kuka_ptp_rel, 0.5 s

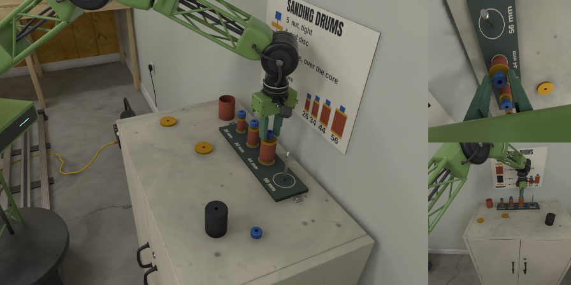R joints 0 52 63 0 65 -127, 1067 5 94, 0 0 -100, -80 -60 0, 32. Torso joints 618. Base. Camera 1049 -810 656, -13 80 -59, 98 17 1

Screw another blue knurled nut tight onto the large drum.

PTP_REL {A1 0.03, A2 -0.01, A3 0.05, A4 0.12, A5 -0.03, A6 21.35}
GRIP(16.4)
